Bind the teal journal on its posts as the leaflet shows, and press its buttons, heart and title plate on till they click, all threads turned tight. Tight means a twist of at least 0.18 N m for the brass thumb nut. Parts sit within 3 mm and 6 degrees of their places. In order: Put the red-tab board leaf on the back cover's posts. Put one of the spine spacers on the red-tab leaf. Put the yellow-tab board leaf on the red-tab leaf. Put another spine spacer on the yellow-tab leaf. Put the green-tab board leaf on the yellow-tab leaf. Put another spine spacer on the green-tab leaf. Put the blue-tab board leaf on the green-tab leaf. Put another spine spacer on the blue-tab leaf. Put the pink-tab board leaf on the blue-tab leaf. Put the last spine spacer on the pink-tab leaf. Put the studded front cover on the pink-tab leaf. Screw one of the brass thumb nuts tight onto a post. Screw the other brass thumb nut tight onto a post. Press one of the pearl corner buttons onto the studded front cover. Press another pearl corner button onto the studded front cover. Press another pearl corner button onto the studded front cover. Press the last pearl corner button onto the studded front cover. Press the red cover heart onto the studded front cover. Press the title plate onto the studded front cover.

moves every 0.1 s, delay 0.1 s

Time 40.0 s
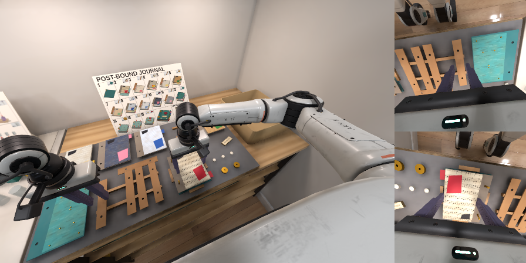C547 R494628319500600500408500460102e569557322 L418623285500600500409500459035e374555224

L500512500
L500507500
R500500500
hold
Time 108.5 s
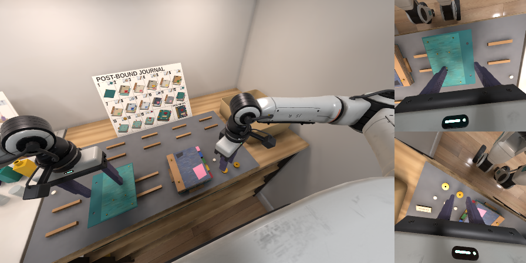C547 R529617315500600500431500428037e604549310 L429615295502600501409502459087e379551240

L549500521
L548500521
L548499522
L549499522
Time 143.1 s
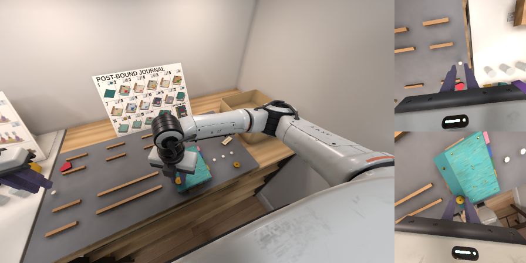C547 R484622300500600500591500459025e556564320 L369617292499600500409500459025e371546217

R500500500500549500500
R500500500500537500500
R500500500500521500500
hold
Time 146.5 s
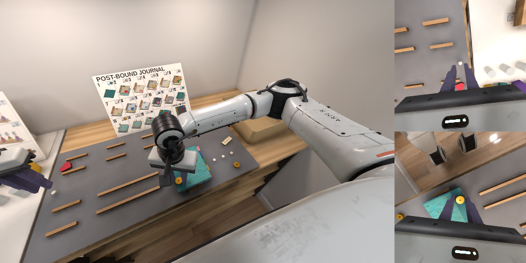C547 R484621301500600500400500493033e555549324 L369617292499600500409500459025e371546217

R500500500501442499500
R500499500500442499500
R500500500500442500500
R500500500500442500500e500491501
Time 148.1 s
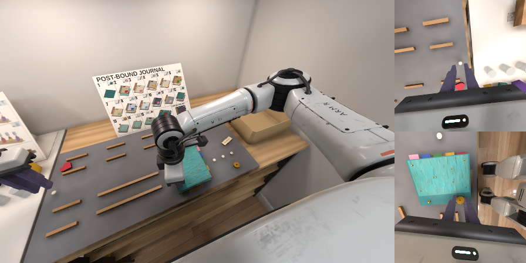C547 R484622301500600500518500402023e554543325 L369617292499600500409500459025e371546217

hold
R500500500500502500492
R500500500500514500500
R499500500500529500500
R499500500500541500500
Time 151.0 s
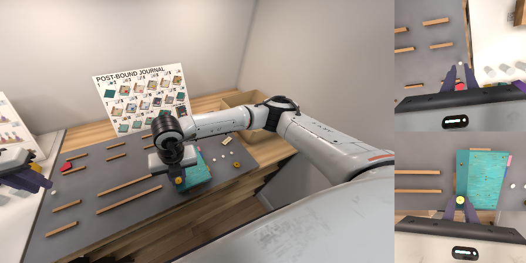C547 R484622301500600501599500512023e556561322 L369617292499600500409500459025e371546217

R501500500500544500500
R501500500500543500500
R501500500500543500500
R501500500500543500500
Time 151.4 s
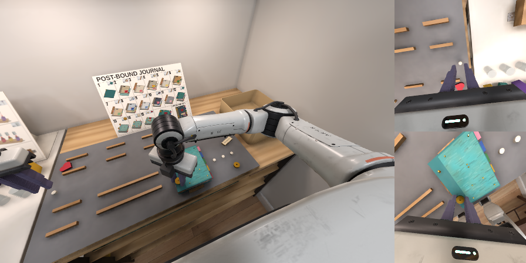C547 R484622301499600500586501449025e556565320 L369617292500600500409500459025e371546217

R501500500499540500500
R500500499499525500500
hold
hold
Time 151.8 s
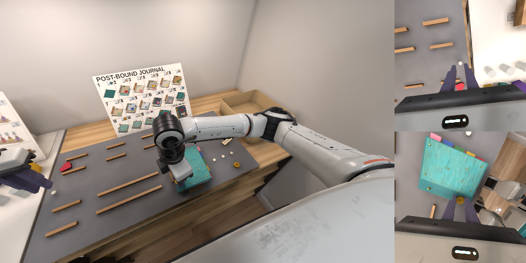C547 R484622301500600500555500417024e556568319 L369617292499600500409500459025e371546217

hold
hold
R500500499500501500511
hold
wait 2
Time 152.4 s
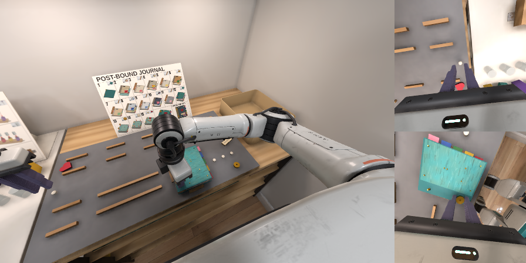C547 R484622300500600500554500416035e556568319 L369617292499600500409500459025e371546217

hold
hold
R501494501500499500500
R502484501500497500500
R507482503500489500500
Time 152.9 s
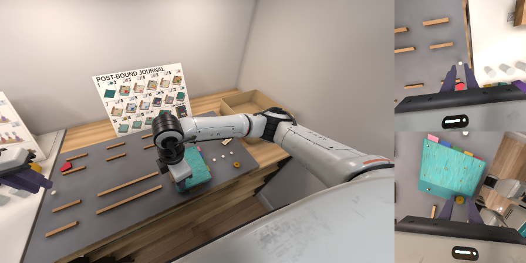C547 R484620301500600500555500417035e556566320 L369617292499600500409500459025e371546217

R515489505500476500500
R520496507500467499500
R522500508500464499500
R523501507500463500500
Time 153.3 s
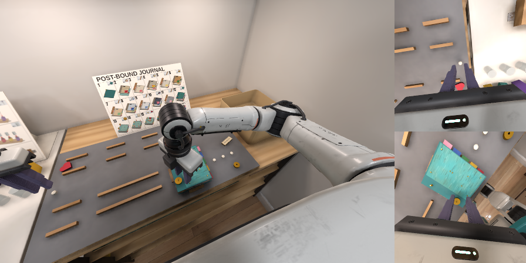C547 R491615303500600500583500444035e564562321 L369617292499600500409500459025e370546217

R523501508500463500500
R523501508500463500500
R522501508500462500500
R522501508500462500500
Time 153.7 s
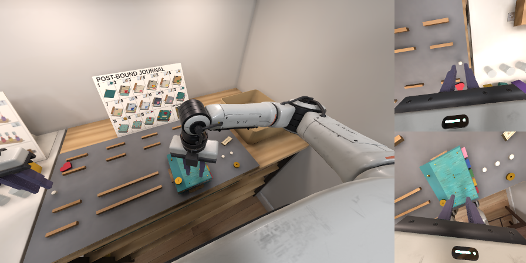C547 R500616306500600500600500491035e573560321 L369617292500600500409500459025e371546217

R523501508501463499500
R523501507501463499500
R522501507500463500500e525488494
R522501508500462500500e525490492
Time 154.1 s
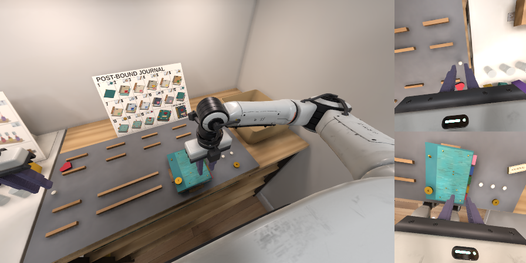C547 R510616310500600501589500546035e584556319 L369617292500600500409500459025e371546217

R523501508500462499500e525493491
R523501507500463499500e524494490
R522501508500463500500e523493489
R522501508500463500500e521491489
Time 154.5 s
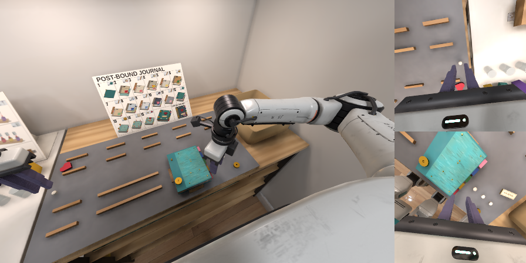C547 R521617313500600500542500591035e598552314 L369617292500600500409500459025e371546217

R523501508500462499500
R523501508500462499500
R522501508500463500500
R523501507500463500500
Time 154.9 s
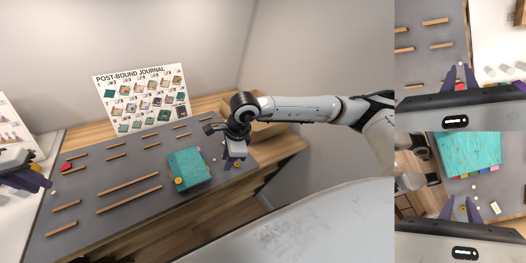C547 R531617317500600500486500599035e607548308 L369617292500600500409500459025e371546217

R523501507500462500500
R520501507500465500500
R517501507500471499500
R512500505500480499500
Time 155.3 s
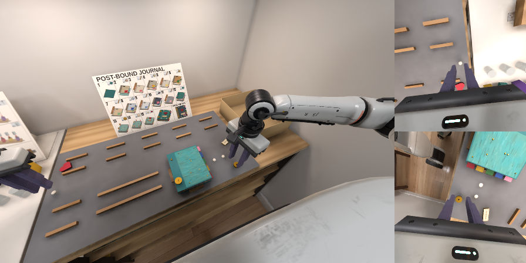C547 R541618320499600500437500578035e614546302 L369617292500600500409500459025e370546217

hold
R501500500
R500500500501500500500
hold
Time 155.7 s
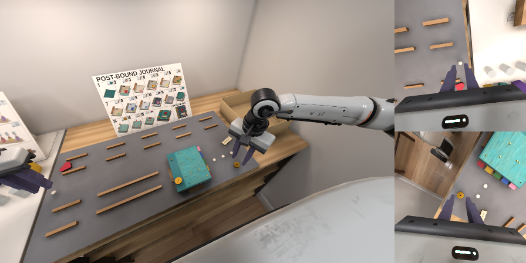C547 R543618321500600500428500569035e615546301 L369617292499600500409500459025e371546217

R500500500500500500500
hold
hold
R500509500
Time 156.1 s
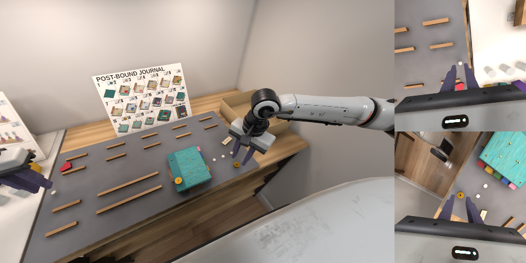C547 R543618321500600500428500569035e615546301 L369617292499600500409500459025e371546217

R500518500
R500519500
R500517500
R501516499
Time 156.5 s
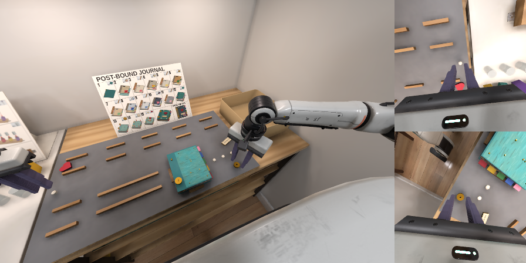C547 R543624321500600500428500569035e615548301 L369617292499600500409500459025e371546217

R500513500
R500508500
hold
hold
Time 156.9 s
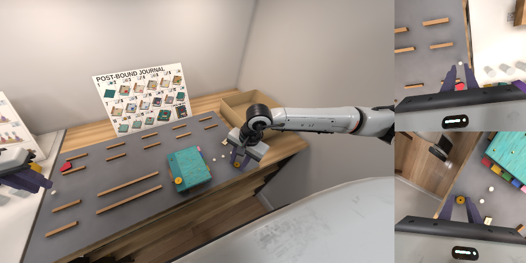C547 R543629321500600500428500569035e614550301 L369617292499600500409500459025e371546217

R500499500500500500481
hold
R500500500
hold
hold
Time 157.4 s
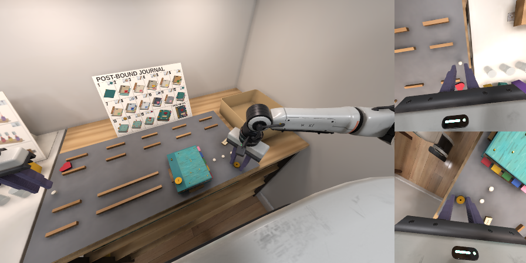C547 R543629321500600500428500569023e614550301 L369617292499600500409500459025e371546217

hold
hold
R500500500500500500492
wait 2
R500488500
R497476500500497500500
R487470501500489500500e491492510
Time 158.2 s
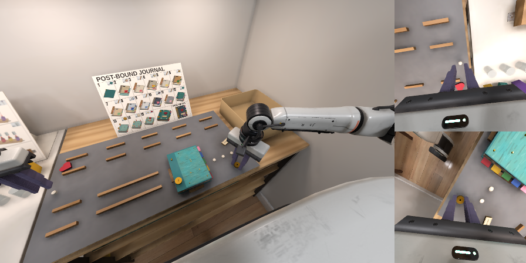C547 R543625321500600500427500569023e615548301 L369617292499600500409500459025e371546217

R475471502500480500500e479493520
R463481503500471499500
R455492503500464499500
R451498503500461500500
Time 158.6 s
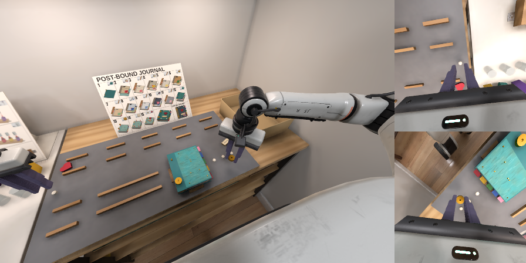C547 R530616322500600500408500539023e601548312 L369617292499600500409500459025e371546217

R451500503500461501500
R451500503500461501500
R451500502500461501500
R451500502501461501500
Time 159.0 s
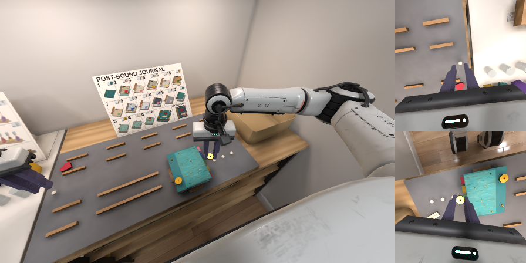C547 R508615323500600499402500479023e580550322 L369617292499600500409499459025e371546217

R451499503501460501500
R451499503501460500500
R452500503501461500500
R455500503501464501500
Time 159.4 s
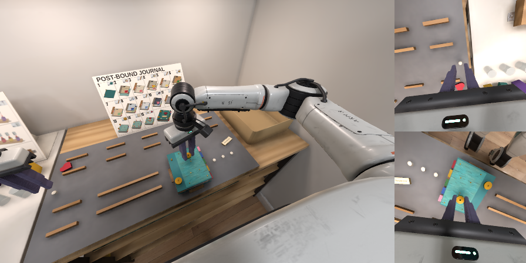C547 R486615324501600500432500426023e558549324 L369617292499600500409499459025e371546217

R461501503500469501500
R471504502500476501500
R481506502501484501500
R491504501501493501500
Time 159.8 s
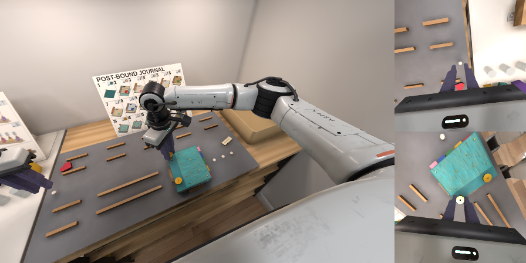C547 R471616325501600499469500405023e545549323 L369617292499600500409500459025e371546217

hold
R500500500
R500500500500500500500
hold
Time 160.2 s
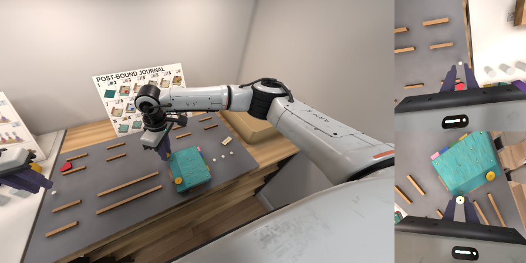C547 R469617325500600500473500404023e544549323 L369617292499600500409500459025e371546217

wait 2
R506501499500496500500
R511502497500492500500
R511502497499492500500
R509502498499494500500
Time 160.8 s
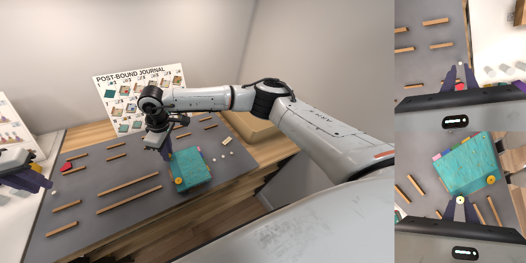C547 R472618324500600500480500402023e548549324 L369617292499600500409500459025e371546217

hold
R502501499500499500500
R500503500
R500506500
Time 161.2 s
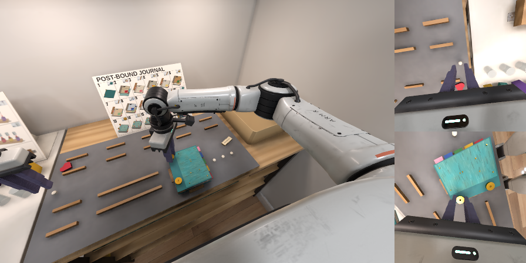C547 R474618324500600500484500401023e549549324 L369617292499600500409500459025e371546217

R500507500
R500506500
R500504500
hold
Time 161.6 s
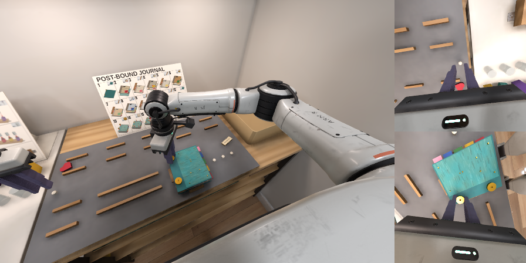C547 R474621324500600500484500401023e549551324 L369617292499600500409500459025e371546217

hold
R501502500500515500500
R501501500500532500500
R501501500500545500500
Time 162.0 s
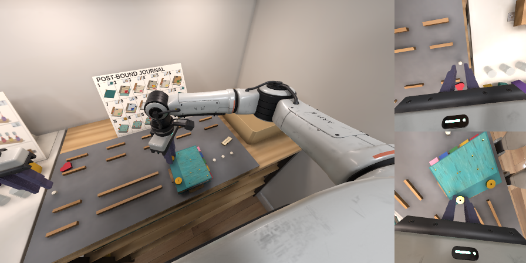C547 R474621324500600500462500408023e549551324 L369617292499600500409500459025e371546217

R500501500500554500500
R500501500500557500500
R500501500500557500500
R500501500499558500500
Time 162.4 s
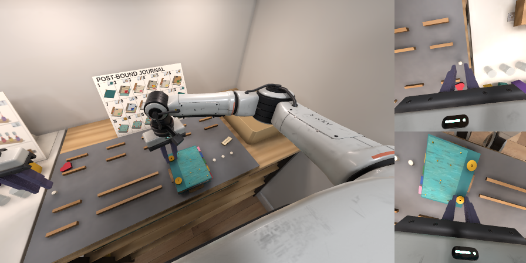C547 R474621324500600500406500467023e549553323 L369617292499600500409500459025e371546217

R500501500499558500500
R499501500500558500500
R499501500500558500500
R499501500499558500500
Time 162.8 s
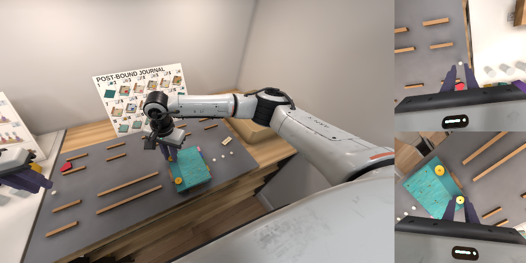C547 R474621324500600500415500553023e549556323 L369617292499600500409500459025e371546217

R499501500499558500500
R499501500500558500500
R499500501500558500500
R499500501500558501500
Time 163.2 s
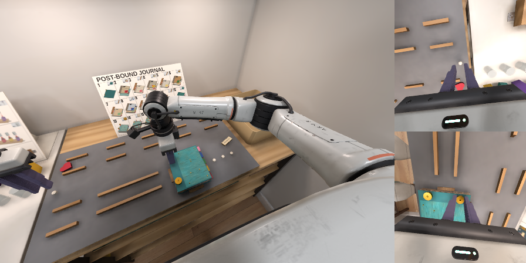C547 R474621324501600500487500599023e548559322 L369617292499600500409500459025e371546217

R499500501500558501500
R499500501500557500500
R499500501500557500500
R499500501500558500500
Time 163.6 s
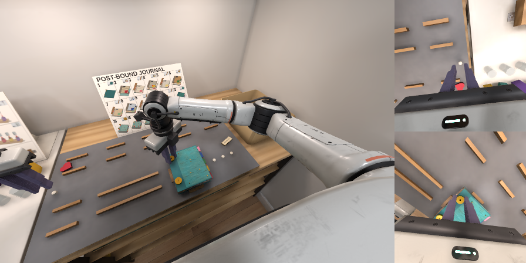C547 R474621324500600500568500573023e548562321 L369617292499600500409500459025e370546217

R500500501500558500500e499513495
R500500501500558501500
R500500501500558500500e500505498
R500500501500558500500e501500500
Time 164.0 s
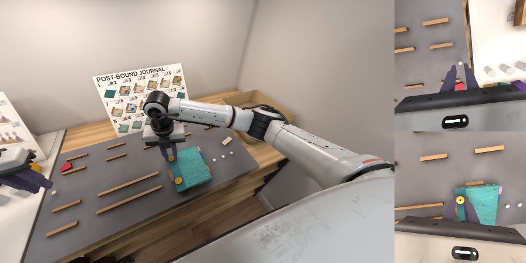C547 R474621324500600500600500493023e548566319 L369617292499600500409500459025e371546217

R500500501500557500500
R500501501500557500500e501499501
R501501501500556500500
R501500501500549500500
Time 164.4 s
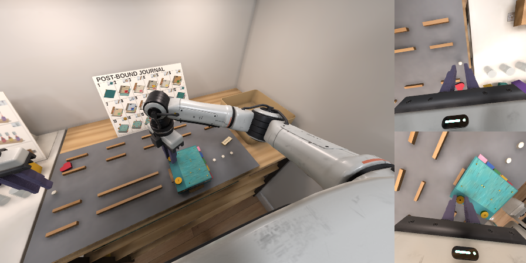C547 R474621324500600500559500419023e548566319 L369617292499600500409500459025e371546217

R501500501500538500500
R501500501500521500500
R501500501500507500500
hold
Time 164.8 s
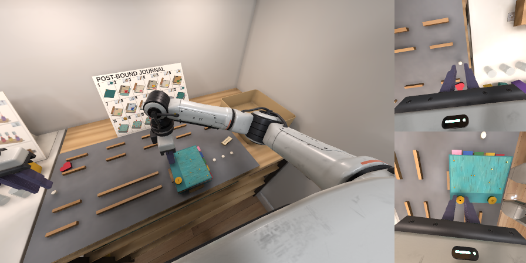C547 R474621324500600500526500403023e548568318 L369617292499600500409500459025e371546217

hold
R501501501500500500510
hold
hold
R501501501500499500500
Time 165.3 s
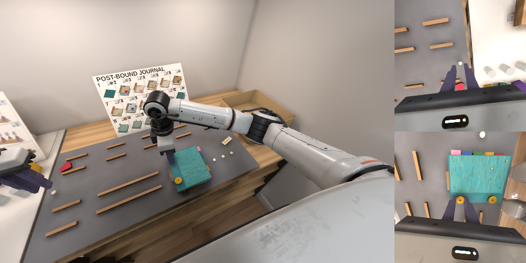C547 R474621324500600500525500403032e548568318 L369617292499600500409500459025e371546217

R500500499
hold
R500500499500492500500
R500500500500477500500
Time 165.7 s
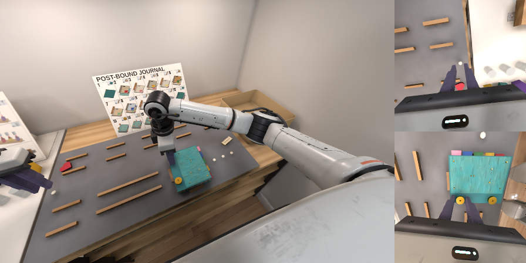C547 R474621324500600500531500405033e548568318 L369617292499600500409500459025e371546217

R500500500500462500500
R500500500500450500500
R499500500500444500500
R500500501501443500500
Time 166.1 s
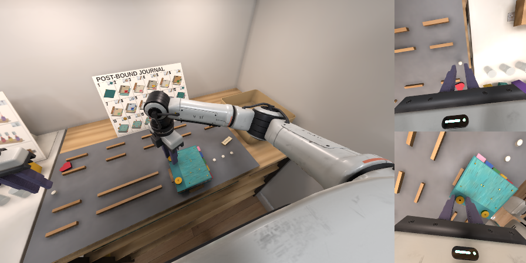C547 R474621324500600500585500448033e548564320 L369617292499600500409500459025e371546217

R500499500500442500500
R500499500500442500500
R500500500500442501500
R500500500500442500500
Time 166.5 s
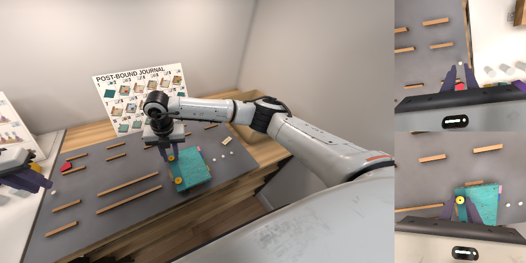C547 R474621324500600500594500534033e549560321 L369617292499600500409500459025e371546217

R500500500500442500500
R500500500500442500500
R500500500500443500500
R500500500500443500500
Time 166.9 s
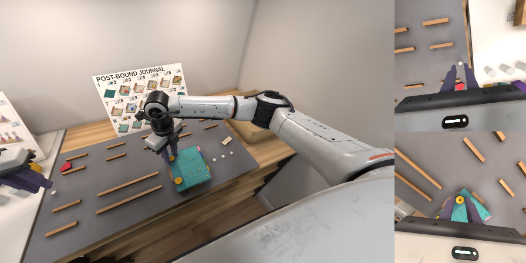C547 R474621324500600500533500594033e549556322 L369617292499600500409500459025e371546217

R499500500500442500500
R500500500500442500500
R500500500500442500500
R500500500500442500500
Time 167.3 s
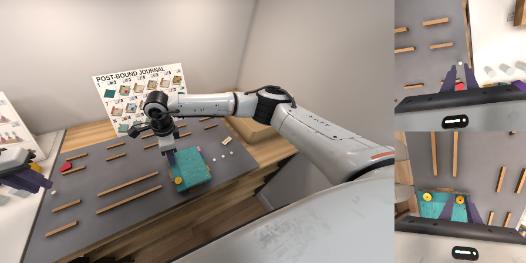C547 R474621324500600500448500585033e549553323 L369617292499600500409500459025e371546217

R500500500500442500500
R500500500500442500500
R500500500500443500500
R500500500500443500500
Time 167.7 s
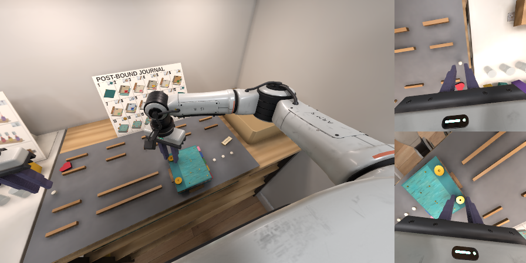C547 R474621324500600500401500513033e549550324 L369617292499600500409500459025e371546217

R500500500500442500500
R500500500500442500500
R500500500500442500500
R500500500501442500500
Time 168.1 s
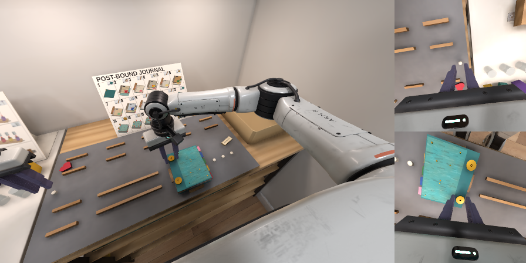C547 R474621324500600500428499431033e549548324 L369617292499600500409500459025e371546217

R500500500501447500500
R500500500500456499500
R500500500500471499500
R500500500500487500500
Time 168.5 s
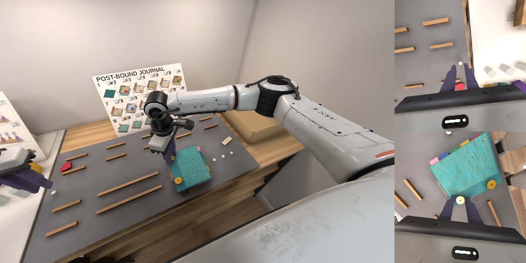C547 R474621324500600500485500401033e549547324 L369617292499600500409500459025e371546217

hold
hold
hold
R500500500500501500483
hold
